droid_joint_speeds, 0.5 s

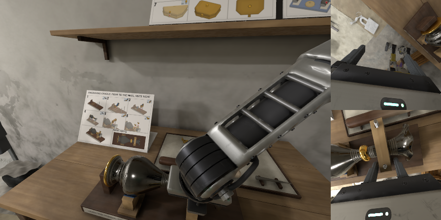R joints 131 26 -122 139 -95 72 130, 338 -131 138, 40 -17 -90, -40 -92 0, 44. L joints 148 57 -123 102 -59 102 -141, 380 300 308, 0 0 -100, 0 -100 0, 110. Torso joints 394. Base. Camera 131 -17 463, 90 -17 -39, -19 -98 0

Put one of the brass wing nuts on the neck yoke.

[0.16, 0.15, 0.14, -0.09, 0.28, 0.09, -0.34, 0.60, 0.00, 0.00, 0.00, 0.00, 0.00, 0.00, 0.00, 0.00, 0.000, 0.000, 0.000, 0.000]
